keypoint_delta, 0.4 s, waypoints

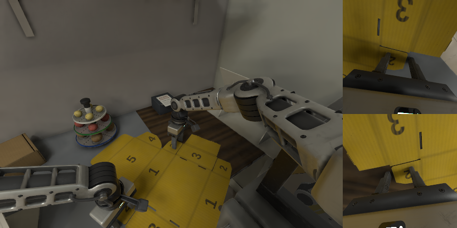R 28 522 497, -3 100 -5, -51 -6 -86, 50. L -146 522 198, 3 100 5, -50 6 -86, 51. Base. Head -25 36. Camera 537, 0 59 81, 100 0 0

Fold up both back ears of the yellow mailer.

R490499489496500494501500502 L500500508505501507500500499 E500500
